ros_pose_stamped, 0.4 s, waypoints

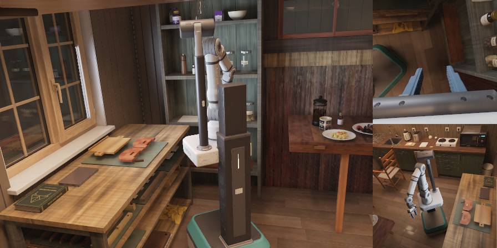R 347 -172 308, 43 0 -90, 71 -62 34, 46. Base. Camera -1674 722 839, 91 -27 -31, -31 -95 -7
pose: {position: {x: 0.3472, y: -0.1719, z: 0.3078}, orientation: {x: 0.878, y: 0.424, z: 0.200, w: 0.095}}
gripper: {position: 0.0456}
base: {forward: 0.0000, left: 0.0000, turn_left: 0.000}

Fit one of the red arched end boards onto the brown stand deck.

pose: {position: {x: 0.3473, y: -0.1712, z: 0.3074}, orientation: {x: 0.878, y: 0.424, z: 0.200, w: 0.096}}
base: {forward: 0.0259, left: 0.0077, turn_left: 0.264}
